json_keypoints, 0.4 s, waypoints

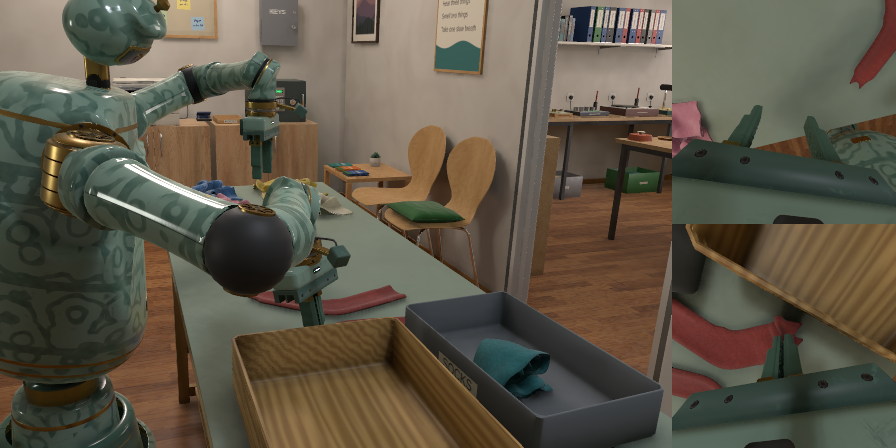R 410 -268 40, 17 -15 -97, -75 -66 -3, 3. L 420 205 211, 1 0 -100, -50 -87 -1, 60. Base. Camera 162 -1093 469, 30 91 -28, 95 -31 2
{"right": {"points": [389.6, -249.7, 157.3, 418.2, -260.3, 40.7, 401.1, -275.3, 40.1]}, "left": {"points": [419.0, 204.7, 331.5, 399.9, 170.7, 211.2, 439.4, 239.8, 211.7]}, "base": [0.0, 0.0, 0.000]}

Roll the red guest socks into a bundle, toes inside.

{"right": {"points": [403.6, -251.6, 218.5, 431.5, -253.4, 101.2, 413.1, -269.4, 99.6]}, "left": {"points": [419.8, 204.7, 331.5, 400.7, 170.7, 211.2, 440.2, 239.8, 211.7]}, "base": [0.0, -0.1, 0.000]}
